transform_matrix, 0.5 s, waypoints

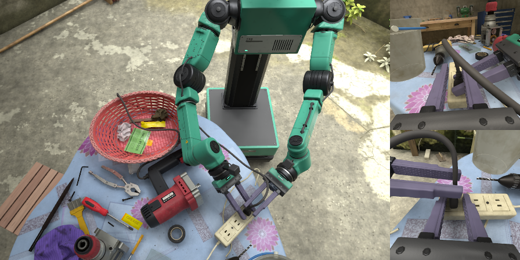R 712 -126 42, 69 53 -49, 62 -79 1, 29. L 712 -118 79, 67 -74 -7, -74 -67 1, 24. Camera 950 -294 936, -51 1 -86, 2 100 0
right matrix: 0.377 0.619 0.689 0.712 0.313 -0.785 0.534 -0.126 0.872 0.015 -0.489 0.042; gripper: 0.029
left matrix: 0.054 -0.743 0.667 0.712 -0.049 -0.669 -0.742 -0.118 0.997 0.007 -0.072 0.079; gripper: 0.024

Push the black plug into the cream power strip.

right matrix: 0.380 0.621 0.686 0.687 0.308 -0.784 0.539 -0.146 0.872 0.007 -0.489 0.062; gripper: 0.031
left matrix: 0.049 -0.741 0.670 0.688 -0.051 -0.672 -0.739 -0.087 0.998 0.002 -0.071 0.079; gripper: 0.041
